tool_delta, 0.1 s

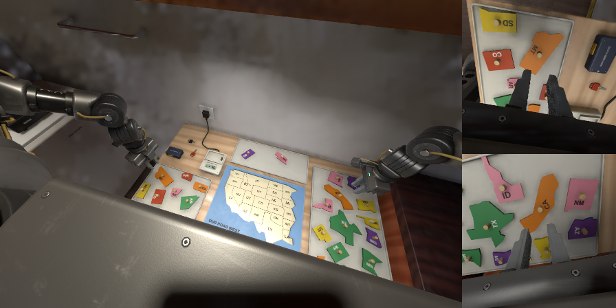R 510 595 233, 0 100 0, 30 0 95, 24. L -340 583 337, 0 100 0, 39 0 92, 24. Base. Camera 725, 0 83 56, 100 0 0

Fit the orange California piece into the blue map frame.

R501502540500500503500 L499501500 B500500500
